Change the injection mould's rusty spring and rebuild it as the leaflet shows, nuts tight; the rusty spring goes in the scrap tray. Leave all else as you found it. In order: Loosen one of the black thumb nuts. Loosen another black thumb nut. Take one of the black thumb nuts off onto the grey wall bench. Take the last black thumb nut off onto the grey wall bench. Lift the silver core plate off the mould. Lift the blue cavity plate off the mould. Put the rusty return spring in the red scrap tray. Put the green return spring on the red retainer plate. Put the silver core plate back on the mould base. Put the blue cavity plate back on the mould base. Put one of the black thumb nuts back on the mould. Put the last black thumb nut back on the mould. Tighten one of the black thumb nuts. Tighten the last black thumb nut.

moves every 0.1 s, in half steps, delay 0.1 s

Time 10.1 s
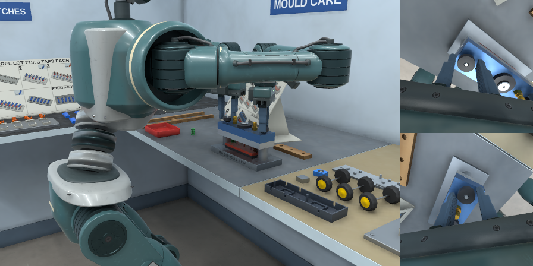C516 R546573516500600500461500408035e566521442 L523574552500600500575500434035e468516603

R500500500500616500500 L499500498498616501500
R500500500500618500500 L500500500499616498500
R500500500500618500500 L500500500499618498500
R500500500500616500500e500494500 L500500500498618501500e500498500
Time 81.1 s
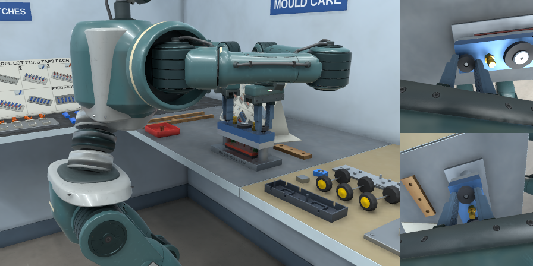C516 R546573516500600500409500458028e566522443 L523573552500600500512500401028e468517603

R500500497499616498500 L498498501498616501500
R499500496500616500500 L498498501498616501500e498498501
R498500497498618501500 L498498501498616501500
R498500497498616501500 L498498501500616500500
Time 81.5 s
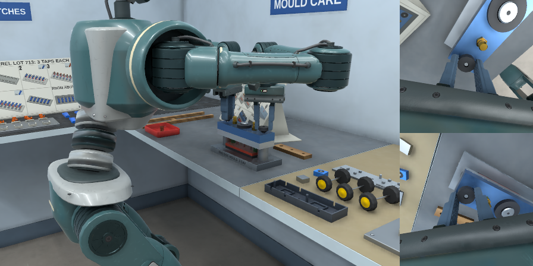C516 R546573516500600501408500539028e566522442 L523573552500600500435500424028e468518604

R498500497498616501500 L498498501500618500500
R498500497498616501500 L498498501498616501500
R498500497498616501500 L500498500498616501500
R496500498498616501500 L500498500500616500500
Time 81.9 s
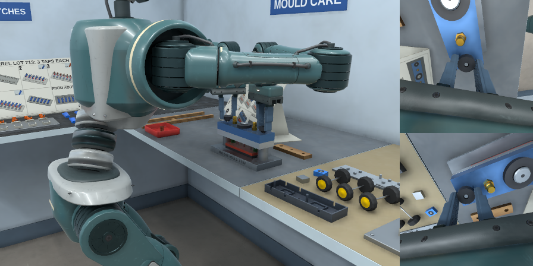C516 R547573516500600500467500595028e566523442 L523573552501600500400501498028e468518604

R497500500500616500500 L500498500501616502500e503496498
R497500500500612500500 L500498500501612502500
R497500500498590501500 L500498500500590500500
R497500500498564501514 L500498500500564500514
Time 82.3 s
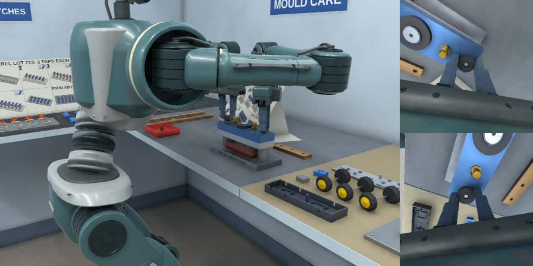C516 R547573515500600500546500589028e566524442 L523573552500600500429500571028e468518604

R498500501500534500507 L500498500500534500507
hold
hold
hold
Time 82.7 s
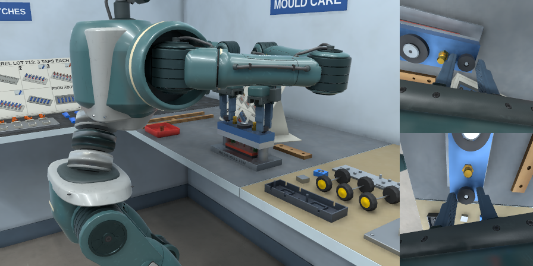C516 R546573515500600500563500577035e566524443 L523573552501600500446501584035e468519604

hold
hold
hold
L502502499
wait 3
R499500498500454500500 L498500501501454502500
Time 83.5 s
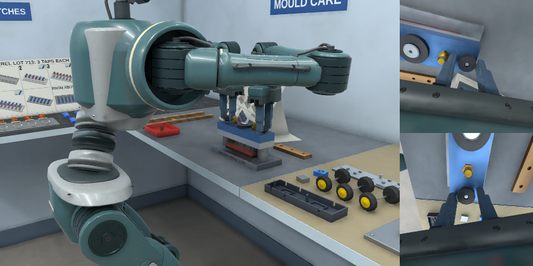C516 R546573515500600500563500577035e566524443 L523573552500600500446500584035e468519604

R499500498500408500500 L498498501501408502500
R500500500500384500500 L500498500500386500500e498494501
R498500501498382501500 L500500500502384499500
R498500501498384501500 L500500500502382499500
